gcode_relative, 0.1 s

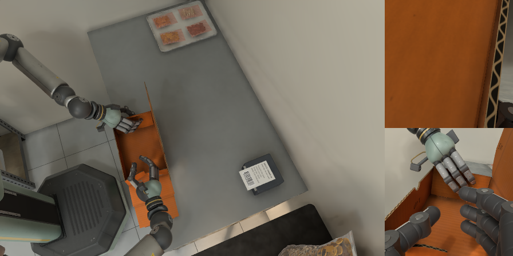R 475 -86 854, -2 99 -10, 97 4 23, 23, tips 0 -19 144, 23 20 146, 0 21 146, -23 21 146. L 519 107 815, 71 -20 -68, 7 98 -21, 15, tips 0 18 143, 23 -17 144, 0 -15 145, -23 -14 145. Base. Camera 546 -430 1929, 14 35 -93, 92 -39 0

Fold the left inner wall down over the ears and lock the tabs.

T1 G91 G1 X0.0 Y0.0 Z0.0 A0.0 B0.0 C0.0 S24.5
T2 G91 G1 X-0.7 Y0.2 Z-0.4 A0.7 B-0.2 C0.1 S0.0
T2 M100 (thumb) 0.0 -1.2 -0.1
T2 M100 (index) 0.0 3.3 -0.7
T2 M100 (ring) 0.0 1.6 -0.1
